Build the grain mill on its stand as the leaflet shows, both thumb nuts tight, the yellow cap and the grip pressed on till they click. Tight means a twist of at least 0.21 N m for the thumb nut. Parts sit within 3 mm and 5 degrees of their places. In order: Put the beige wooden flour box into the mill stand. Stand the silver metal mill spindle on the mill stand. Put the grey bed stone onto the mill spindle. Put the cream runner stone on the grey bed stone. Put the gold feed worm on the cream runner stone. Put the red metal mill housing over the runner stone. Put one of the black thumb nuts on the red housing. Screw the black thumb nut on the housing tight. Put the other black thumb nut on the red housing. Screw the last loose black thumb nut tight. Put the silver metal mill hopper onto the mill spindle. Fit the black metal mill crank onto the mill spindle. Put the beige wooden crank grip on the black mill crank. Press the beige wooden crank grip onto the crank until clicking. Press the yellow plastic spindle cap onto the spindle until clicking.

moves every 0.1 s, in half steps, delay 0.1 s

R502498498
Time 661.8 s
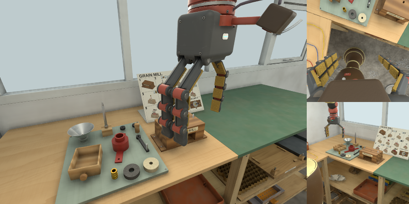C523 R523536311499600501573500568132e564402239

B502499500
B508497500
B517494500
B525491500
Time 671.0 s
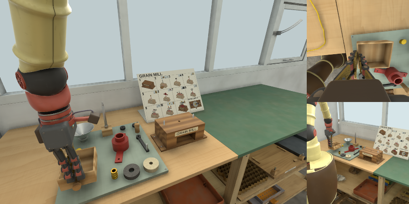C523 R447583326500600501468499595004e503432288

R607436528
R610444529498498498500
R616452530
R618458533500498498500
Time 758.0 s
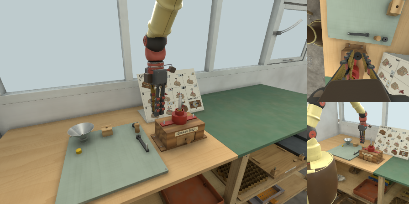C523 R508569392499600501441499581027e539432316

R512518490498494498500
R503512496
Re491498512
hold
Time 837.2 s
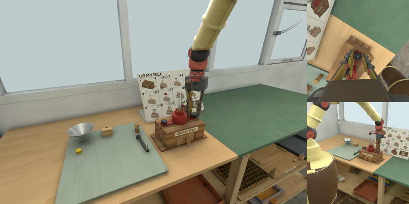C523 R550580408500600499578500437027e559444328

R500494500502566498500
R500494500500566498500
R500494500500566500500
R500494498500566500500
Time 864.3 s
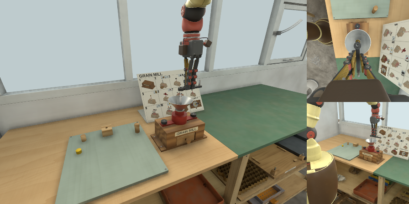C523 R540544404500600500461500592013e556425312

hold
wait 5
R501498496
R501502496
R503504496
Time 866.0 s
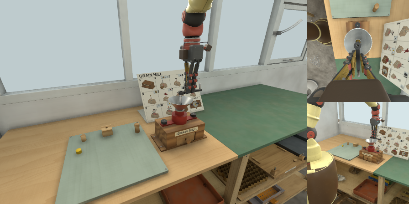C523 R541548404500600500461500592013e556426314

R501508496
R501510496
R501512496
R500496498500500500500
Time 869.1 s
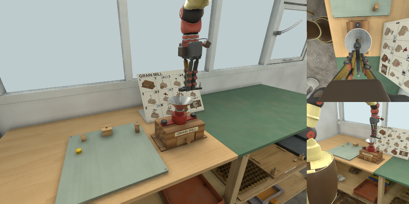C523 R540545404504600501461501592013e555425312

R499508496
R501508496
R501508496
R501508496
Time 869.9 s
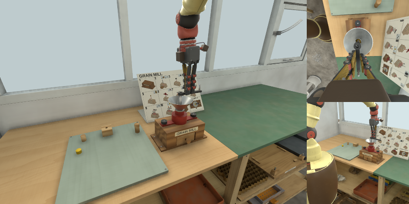C523 R540549404507600500462502593013e553427314

R501514496
R500496498
hold
hold
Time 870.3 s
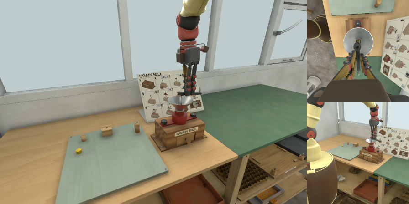C523 R540550404507600500462502593013e553428315

R499494494
hold
hold
R501482496
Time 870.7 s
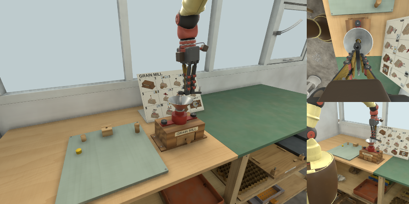C523 R540549404507600501462502593013e553427314

R503470496
R501464496
R501472494
hold
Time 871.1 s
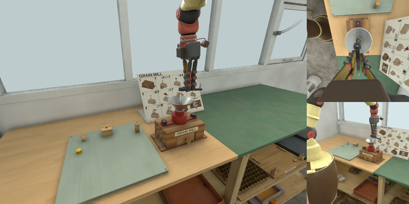C523 R540544403507600501462502593013e554425312

R500494498
R500500498
hold
hold
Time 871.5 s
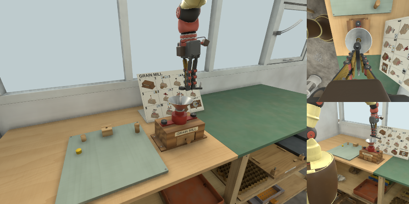C523 R541544404507600500462502593013e554425312

hold
hold
hold
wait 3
R499498496500500498500
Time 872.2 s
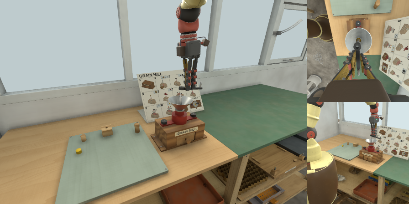C523 R541544404507600500462502593013e554425312

R499502496503500495500
R496506497504500493500
R498506498504500491500
R498508498504500493500
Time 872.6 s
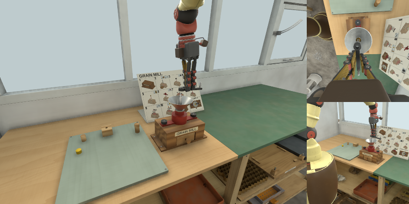C523 R540546404512599502462502593013e552425312

R499508496503500495500
R499508496
R501508496
R501508496
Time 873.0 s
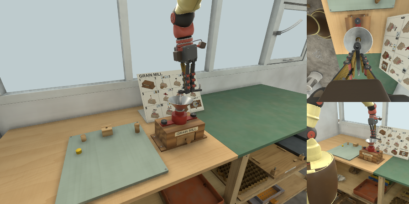C523 R540548404514599504463502593013e551426313

R501508496
R499506496
R499508496
R501510496
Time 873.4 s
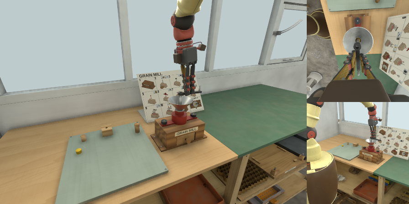C523 R540550404514599504463502593013e551427313

R501514496
R501516496
R501512496
R498500498
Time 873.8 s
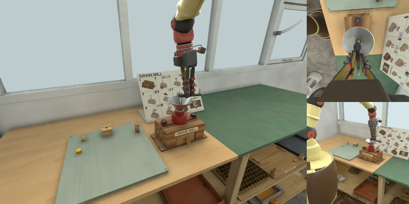C523 R540553404514599503463502593013e551428314

hold
R501496494
hold
hold
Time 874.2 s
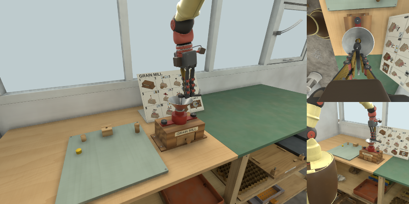C523 R540553404514599504463502593013e551428314

R500498498500500500513
hold
hold
R499496496
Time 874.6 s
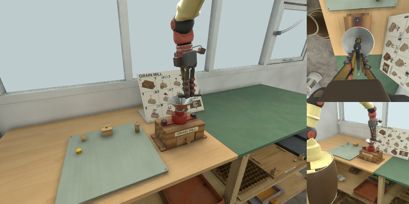C523 R540553404514599504463502593014e551428314

hold
hold
hold
hold
R500476498500500500520
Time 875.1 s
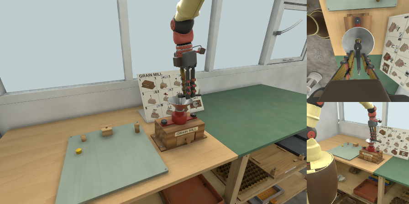C523 R540553404514599504463502593026e551428314

R495454497500502500500
R469436500500512500500
R438442502500526502500
R405464507499542504500
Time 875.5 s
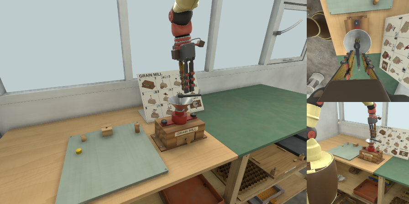C523 R536544404514599503468502595028e550426312

R386490507499556504500
R382514508501564506500
R390526508503568507500
R401536504503570507500
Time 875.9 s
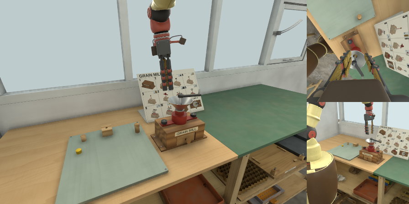C523 R511545406510599497512502599046e539433318

R407544503505570507500
R412554502505568507500
R416564503507568507500
R422578504507568506500
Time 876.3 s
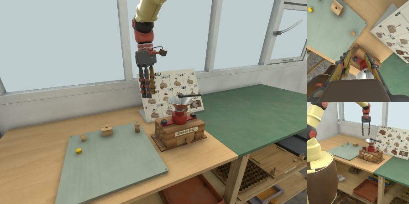C523 R493555407504600496557501582046e531442323

R432588504507568506500
R446590503507560504500
R463584501507550504500
R478572498505538503500
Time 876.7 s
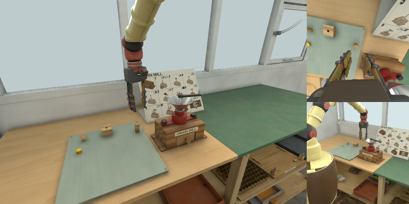C523 R481573408501600498586500552046e524453327

R490560498504528503500
R496542499504516503500
R498530498502508500500
R501516496
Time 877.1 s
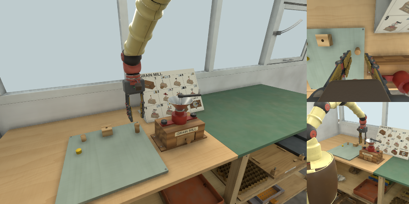C523 R479583408500600500592500539046e522459329

R501510496
hold
hold
hold
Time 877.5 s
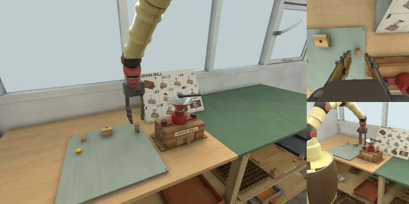C523 R479585408500600500592500539046e522460329

R500512498
R498530500
R498542498
R498536500
R500526498
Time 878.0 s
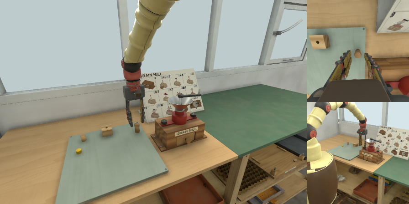C523 R479592409501600500592500539046e521465331

R503516496
R503508496
R501502496502500500460
R501498496502500500460
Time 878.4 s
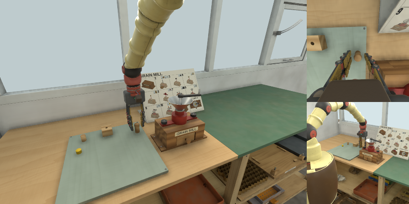C523 R479596409500600500592500539046e521467331

R501496496500500500460
R500496498
hold
R500496498500500500460
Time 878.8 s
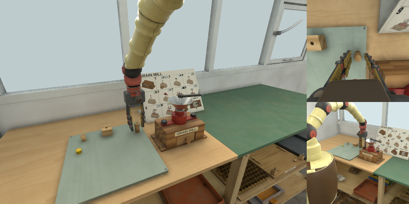C523 R479596409500600500592500539042e521467332

R501496496500500500461
hold
R501496496
hold
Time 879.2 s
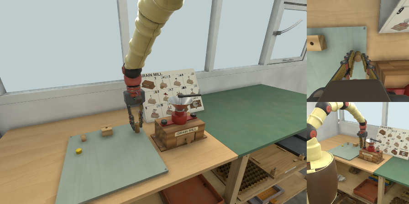C523 R479596409500600500592500539025e521467331

hold
hold
R500474498
R502448498
R506416499502506500500
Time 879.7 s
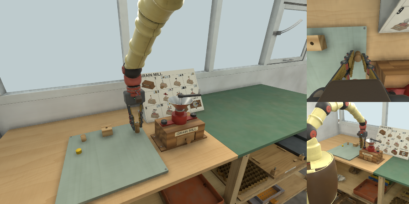C523 R479593409500600500592500539025e521464330

R515398495500512500500
R529382498500518500500
R545380499498522500500
R561384502498526500500
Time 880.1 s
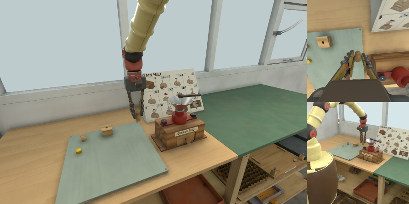C523 R483573409500600501595500530025e527450325

R571388502498528500500
R581394503498532500500
R589400502500534498500
R595408503500534498500
